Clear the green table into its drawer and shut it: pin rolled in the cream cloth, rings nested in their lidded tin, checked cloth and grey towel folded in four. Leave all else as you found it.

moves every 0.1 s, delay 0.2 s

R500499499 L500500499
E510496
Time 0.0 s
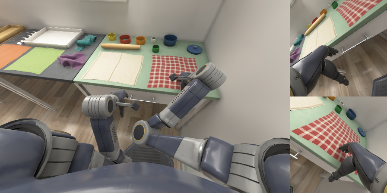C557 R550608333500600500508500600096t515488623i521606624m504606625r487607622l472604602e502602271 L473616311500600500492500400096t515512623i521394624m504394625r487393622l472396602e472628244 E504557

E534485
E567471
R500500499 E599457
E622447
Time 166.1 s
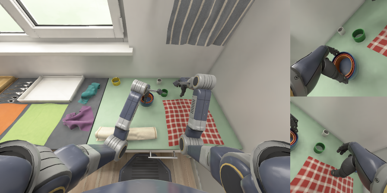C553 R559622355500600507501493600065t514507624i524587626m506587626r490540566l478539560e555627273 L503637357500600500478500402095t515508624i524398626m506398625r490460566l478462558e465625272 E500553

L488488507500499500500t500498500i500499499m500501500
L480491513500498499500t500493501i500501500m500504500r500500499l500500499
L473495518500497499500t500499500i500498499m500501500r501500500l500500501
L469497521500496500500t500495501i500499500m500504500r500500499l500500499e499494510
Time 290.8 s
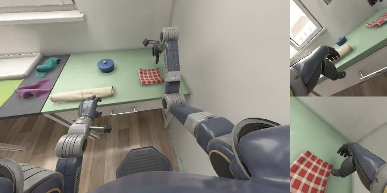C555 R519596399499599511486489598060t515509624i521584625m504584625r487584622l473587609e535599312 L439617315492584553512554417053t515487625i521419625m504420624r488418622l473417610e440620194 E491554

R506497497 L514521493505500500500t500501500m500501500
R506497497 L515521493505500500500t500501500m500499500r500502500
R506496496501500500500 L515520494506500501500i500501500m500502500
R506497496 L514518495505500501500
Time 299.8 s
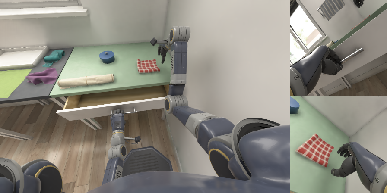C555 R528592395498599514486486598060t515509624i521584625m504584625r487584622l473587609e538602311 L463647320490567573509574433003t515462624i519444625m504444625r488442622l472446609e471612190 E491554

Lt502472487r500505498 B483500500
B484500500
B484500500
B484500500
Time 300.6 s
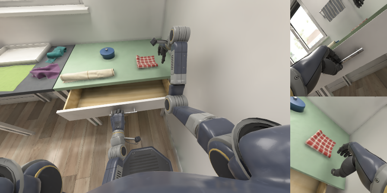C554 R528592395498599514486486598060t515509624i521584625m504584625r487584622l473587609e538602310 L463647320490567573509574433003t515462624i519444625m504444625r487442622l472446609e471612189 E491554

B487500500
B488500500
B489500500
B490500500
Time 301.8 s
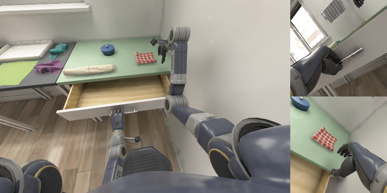C555 R528592395498599514486486598060t515509624i521584625m504584625r487584622l473587609e538602311 L463647320489567573509574433003t515462624i519444625m504444625r487442622l472446609e471612190 E491554

hold
hold
L500499499500500500500
B499500500
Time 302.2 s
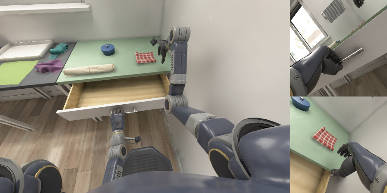C555 R528592395498599514486486598060t515509624i521584625m504584625r487584622l473587609e538602311 L463647320489567573509574433003t515462624i519444625m504444625r487442622l472446609e471612190 E491554

B497500500
L500499498t502473488 B494500500
B491500500
B489500500
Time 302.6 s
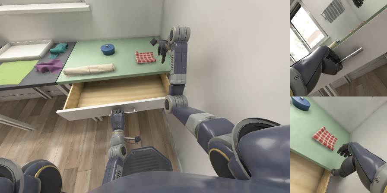C555 R528593395498599514486486598060t515509624i521584625m504584625r487584622l473587609e538602310 L463647320489567573508574433002t515462624i519444625m504444625r487442622l472446609e471612190 E491554

B487500500
B486500500
B486500500
B486500500
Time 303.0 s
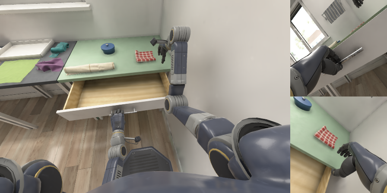C555 R528593395498599514486486598060t515509624i521584625m504584625r487584622l473587609e538602311 L463647320489567573508574433002t514462624i519444625m504444625r487443622l472446609e471612190 E491554

B486500500
B487500500
B488500500
B490500500
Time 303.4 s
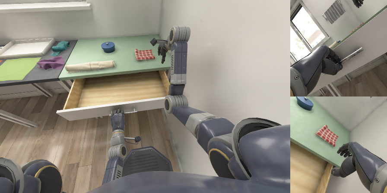C554 R528592395498599514486486598060t515509624i521584625m504584625r487584622l473587609e538602311 L463647320489567573508574433002t514462624i519444625m504444625r487443622l472446609e471612190 E491554

B493500500
B496500500
hold
hold
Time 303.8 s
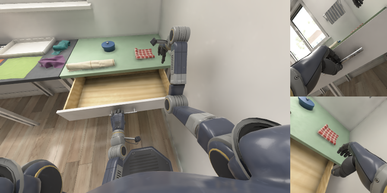C554 R528592396498599514486486598060t515509624i521584625m504584625r487584622l473587609e538602311 L463647320489567573508574433002t514462624i519445625m504444625r487443622l472446609e471612191 E491554

hold
hold
L500499499500500500500t501475489i501514494m501507496l500502500
Lt500488496i501507498m500503499r500502499l500501500
Lt500501500i499500500m500499500r500499500l500499500
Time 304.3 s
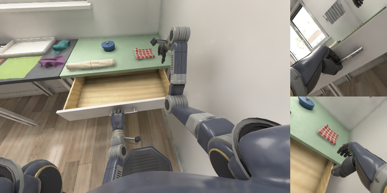C555 R528593395498599514486486598060t515509624i521584625m504584625r487584622l473587609e538602311 L463647320489567573508574433001t514461624i519445624m504445625r487443621l472446609e471612190 E491554

Lt500502500i499498500m500498500r500498500l500498500
Lt500503500i499497500m500497500r500497500l500497500
Lt500503500i500496500m500496500r500496500l500496500
Lt500509500i500491500m500491500r500492500l498488500
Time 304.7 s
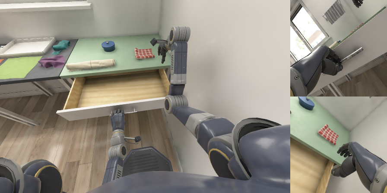C554 R528592395498599514486486598060t515509624i521584625m504584625r487584622l473587609e538602311 L463647320489567573508574433006t514464624i519443625m504443625r487441621l472444609e471612190 E491554

Lt501513500i501486500m500486500r500489500l500484500
Lr500490500
Ll501492500
Li501498500
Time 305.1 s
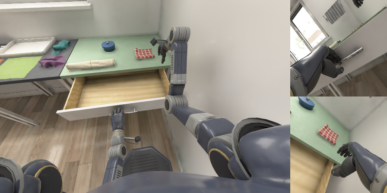C554 R528592395498599514486486598060t515509624i521584625m504584625r487584622l473587609e538602311 L463647320489567573508574433027t515474624i519432625m504432625r487432621l471431609e471612190 E491554

Lt500501500
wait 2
L500499498t500502500i500498500m500499500r501498500l500498500
L500498494m500498500
L499496489t500503500i500497500m500497500r500497500l500497500
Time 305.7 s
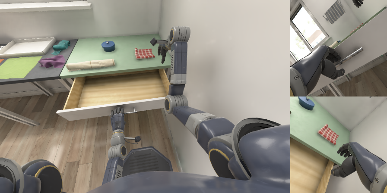C554 R528592395498599514486486598060t515509624i521584625m504584625r487584622l473587609e538602311 L463647320489567573508574433035t515478624i521428625m504428625r487427621l472426609e471612190 E491554

L499495486501499499500r500498500
L499494486t500504500i500497500m500497500r500497500l500497500
L497492488
L493489490499500500500t500504500i500496500m500496500r500496500l500496500
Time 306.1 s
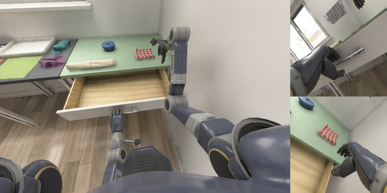C554 R528592395498599514486486598060t515509624i521584625m504584625r487584622l473587609e538602311 L463646316489567573509574434041t515481624i521425625m504425625r488424622l472422609e470609187 E491554

L490485491496500499500
L487481492495500499500t500504500i500496500m500496500r500496500l500496500
L485478493494500499500
L483478493494500499500t500504500i500497500m500497500r500496500l500497500
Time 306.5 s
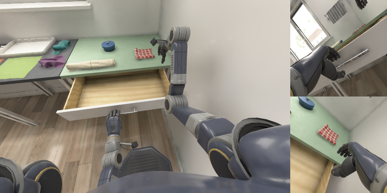C554 R528592395498599514486486598060t515509624i521584625m504584625r487584622l473587609e538602311 L459639311490570570510571430050t515486624i521420625m504420625r488420621l472418609e469604182 E491554

L482478494494500499500m500497500l500498500
L481479495494500499500t500503500i500497500m500497500r500497500l500497500
L479480498493500499500t501503500i500496500m500497500r500497500
L478481500493500499500t501503500m500497500r500497500l500497500
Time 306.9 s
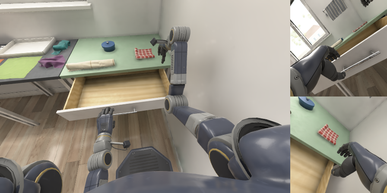C554 R528592395498599514486486598060t515509624i521584625m504584625r487584622l473587609e538602311 L451630309491577563511564424057t514490624i521417625m504417625r488416621l472414609e469602180 E491554

L476483502492499499500t500504500i500496500m500496500r500496500l500497499
L474485504491500499500
L472485506491500499500t500505500i500495500m500495500r500495500l500496499
L472486507490500499500t500503500i500497500m500497500r500497500l500496499
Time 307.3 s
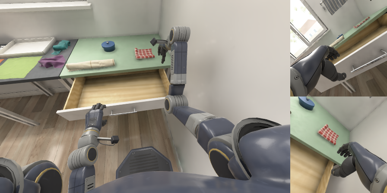C554 R528592395498599514486486598060t515509624i521584625m504584625r487584622l473587609e538602311 L442624309492583555512555418065t515493624i521413625m504413625r488412622l472411609e468607184 E491554

L472487507490500498500t500506500i500495500m500495500r500495500l499493497
L472487507490500498500t500503500i500498500m500497500r500498500l500496498
L472487506490500499500t500506500i500494500m500494500r500494500l500494498
L472487506490500499500t500503500i500497500m500497500r500497500l500497499
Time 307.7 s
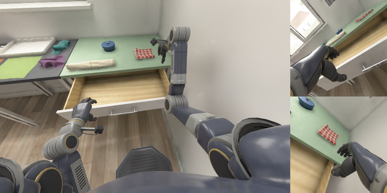C554 R528592395498599514486486598060t515509624i521584625m504584625r487584622l473587609e538602311 L428617313495591541513541410076t515499624i521408625m504407625r487407622l472407607e458628212 E491554

L472487506490500499500t500506500i500494500m500494500r500494500l499495498
L474488506491500499500
L484492504494500499500
Ll500499500
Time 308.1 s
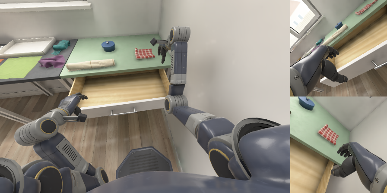C555 R528592395498599514486486598060t515509624i521584625m504584625r487584622l473587609e538602311 L417612315496596528514528405089t515505624i521401625m504401625r487401622l472401605e445633240 E491554

L500499498
hold
L500499499
R500495500e500495500 L500496500e499496499
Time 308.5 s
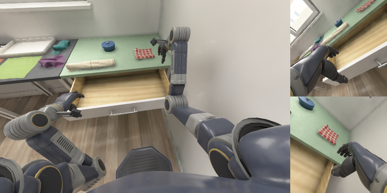C554 R528592395498599514486486598060t515509624i521584625m504584625r487584622l473587609e538602311 L415611316496597526514526404090t515506624i521401625m504400625r487400622l472401605e443632244 E491554

R500488499e500488500 L500489500e499489499
R500480499e500481500 L500481499e499482500
R501475499e500477502 L501475499e497479504
R501474499e500476502 L501473499e496478506
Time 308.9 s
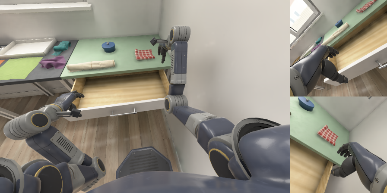C555 R528592395498599514486486598060t515509624i521584625m504584625r487584622l473587609e538601311 L415611316496597526514526404090t515506624i521401625m504400625r487400622l472402605e443632244 E491554

R500476499e500477501 L500476499e498479504
R500479499e500479500 L500479499e500479501
R500479499e500479500 L501479499e500480500
R501479499e500479500 L500479499e500480500
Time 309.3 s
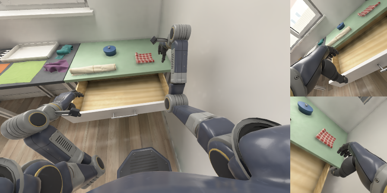C555 R528591395498599514486486598060t515509624i521584625m504584625r487584622l473587609e538602311 L415610316496597526514526404090t515506624i521401625m504400625r487400622l472402605e442633245 E491554

R501479499e500479500 L500480499e501480499
R500480499e500480500 L500480499e501480499
R500484499e500482498 L500484499e503480495
R500491499e500489497 L500491499e504486493
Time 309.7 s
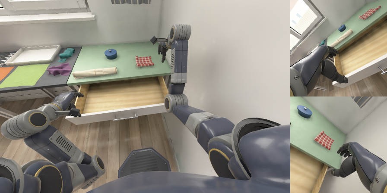C555 R528591395498599514486486598060t515509624i521584625m504584625r487584622l473587609e538602311 L415610316496597526514526404090t515506624i521401625m504400625r487400622l472402605e442633245 E491554

hold
hold
hold
hold
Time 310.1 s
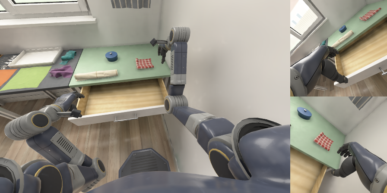C554 R528593395498599514486486598060t515509624i521584625m504584625r487584622l473587609e538602311 L415612316496597526514526404090t515506624i521401625m504400625r487400622l472402605e443632243 E491554

hold
B502500500
B509500500
B519501500
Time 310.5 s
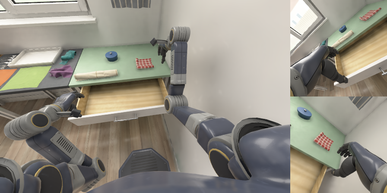C554 R528592395498599514486486598060t515509624i521584625m504584625r487584622l473587609e538602311 L415611316496597526514526404090t515506624i521401625m504400625r487400622l472402605e443632243 E491554

B528502500
L500501503 B536502501
B543502501
B548503501
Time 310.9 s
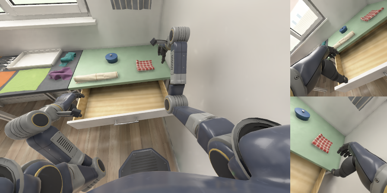C554 R528593396498599514486486598060t515509624i521584625m504584625r487584622l473587609e538602311 L415611316496597526514526404090t515506624i521401625m504400625r487400622l472402605e443632244 E491554

B552503500
B555503500
B557503501
B556503501
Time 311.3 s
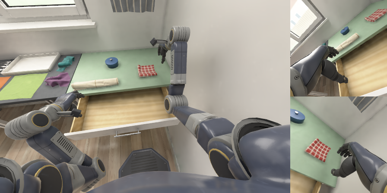C554 R528592396498599514486486598060t515509624i521584625m504584625r487584622l473587609e538602308 L415611316496597526514526404090t515506624i521401625m504400625r487400622l472402605e443632241 E491554

B554503500
B550503500
R501498497 B545502501
B539502501
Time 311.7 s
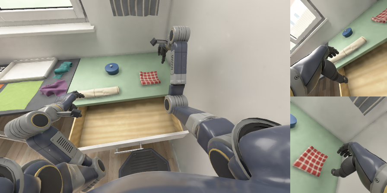C555 R528593395498599514486486598060t515509624i521584625m504584625r487584622l473587609e538602310 L415611315496597526514526404090t515506624i521401625m504400625r487400622l472402605e443632242 E491554

B532502500
B523501500
B514500500
hold
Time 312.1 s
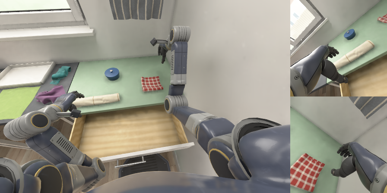C555 R528593395498599514486486598060t515509624i521584625m504584625r487584622l473587609e538602309 L415612315496597525514526404090t515506624i521401625m504400625r487400622l472402605e443632242 E491554

hold
hold
hold
hold
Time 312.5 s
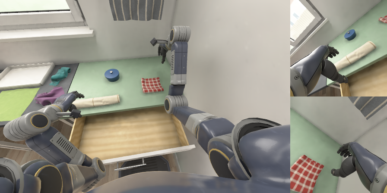C554 R528592395498599514486486598060t515509624i521584625m504584625r487584622l473587609e538602311 L415611315496597526514526404090t515506624i521401625m504400625r487400622l472402605e443632243 E491554

E503501
E519507
E543516
E560522
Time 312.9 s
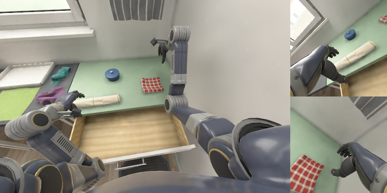C555 R531593395498599514488486598060t515509624i521584625m504584625r487584622l473587609e539602310 L417611317497597526512526404090t515506624i521401625m504400625r487400622l472402605e443632244 E493555

E557521
hold
hold
hold
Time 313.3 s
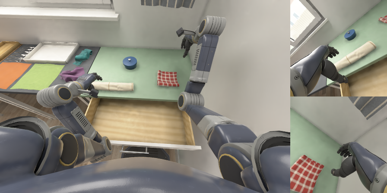C560 R567591385501599514510486598060t515509624i521584625m504584625r487584622l473587609e556600300 L438610335503597526490526404090t515506624i521401625m504400625r487400622l472402605e447631258 E506560

hold
hold
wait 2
L502503509497500500500r500499500
L503507520495500501500t500501500i500499500m500499500l500498499
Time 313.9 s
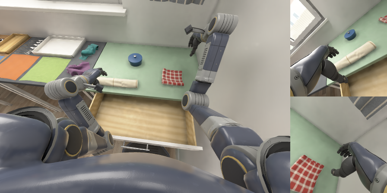C560 R570591384502599514512486598060t515509624i521584625m504584625r487584622l473587609e557600299 L440610337503597526488526404090t515506624i521401625m504400625r487400622l472402605e448631259 E507560

L504509525494500501500r500499500
L505509525493500501500t500502500i500498500m500498500r500498500l500497499
L504508524493500501500t500501500r500499500
R500499498 L504508524494500501500t500501500r500498500
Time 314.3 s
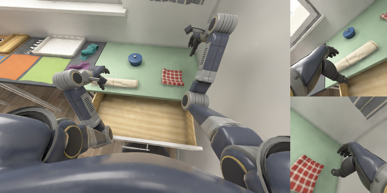C560 R570591384502599514512486598060t515509624i521584625m504584625r487584622l473587609e557600299 L442614346502599516488516402093t515507624i521399625m504399625r487399622l472400605e446629269 E507560

L504509522494500501500r500499500
L504509520495500501500
L503511517496500500500
L502513513497500500500
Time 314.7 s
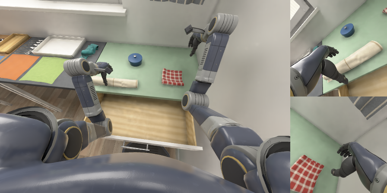C560 R570591383502599514512486598060t515509624i521584625m504584625r487584622l473587609e557600299 L444618356501600507487507401095t515508624i521398625m504398625r487397622l472399604e445626278 E507560

L502514508498500500500
L501514505498500500500
L501515505498500501500
L501514504498500501500
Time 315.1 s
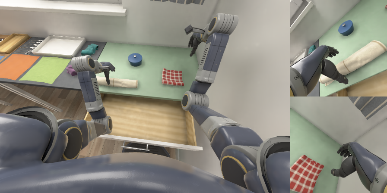C560 R570591383502599514512486598060t515509624i521584625m504584625r487584622l473587609e557600299 L444623360501600502488503401095t515508624i521398625m504398625r487397622l472399604e445626279 E507560

L501509502
hold
hold
hold
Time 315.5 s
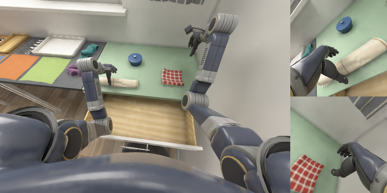C560 R570591383502599514512486598060t515509624i521584625m504584625r487584622l473587609e557600299 L445628362500600500487500401095t515508624i521398625m504398625r487397622l472399604e445626278 E507560

hold
L500505500
L500510501
L500513501
L500513501
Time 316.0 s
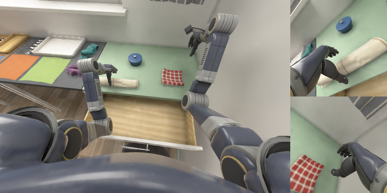C560 R570591383502599514512486598060t515509624i521584625m504584625r487584622l473587609e557600299 L445631362500600500487500401095t515508624i521398625m504398625r487397622l472399604e446627277 E507560

L500513501
L500511501
L500510500
L500510500
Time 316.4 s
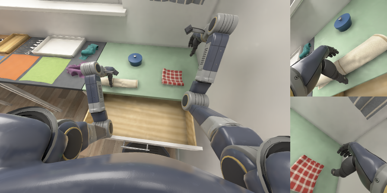C560 R570591383502599514512486598060t515509624i521584625m504584625r487584622l473587609e557600299 L444636363500600500487500401095t515508624i521398625m504398625r487397622l472399604e446627275 E507560

L500509500
L500508499
L500508499
L501507499
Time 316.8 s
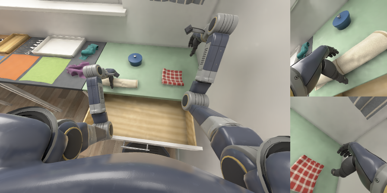C560 R570591383502599514512486598060t515509624i521584625m504584625r487584622l473587609e557600299 L444640364500600500487500401095t515508624i521398625m504398625r487397622l472399604e446628272 E507560

L501504499
L500501499
hold
hold
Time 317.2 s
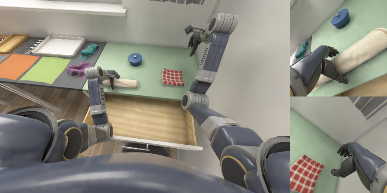C560 R570591383502599514512486598060t515509624i521584625m504584625r487584622l473587609e557600299 L445643364500600500487500401095t515508624i521398625m504398625r487397622l472399604e447628271 E507560

Lt500495500i500506500m500505500r500504500
hold
Lt500495500i500506500m500505500r500504500
Lt500496500i500506500m500505500r500505500
Lt500495500i500506500m500505500
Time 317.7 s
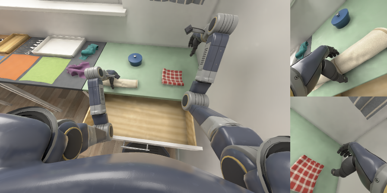C560 R570591383502599514512486598060t515509624i521584625m504584625r487584622l473587609e557600299 L445643364500600500488500401085t515504624i521404625m504403625r487401622l472399604e447629271 E507560

Lt500495500i500506500m500505500r500505500
Lt500495500i500506500m500505500r500505500l500497499
Lt500495500i500506500m500505500r500505500
Lt500495500i500506500m500505500r500505500
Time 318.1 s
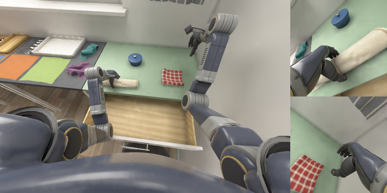C560 R570591383502599514512486598060t515509624i521584625m504584625r487584622l473587609e557600299 L445643364500600500488500401073t515498624i521411625m504409625r487406622l472399604e447629271 E507560

Lt500495500i500506500m500505500r500505500
Lt500496500i500505500m500505500r500505500
Lt500496500i500505500m500505500r500505500
Lt500496500i500505500m500505500r500505500
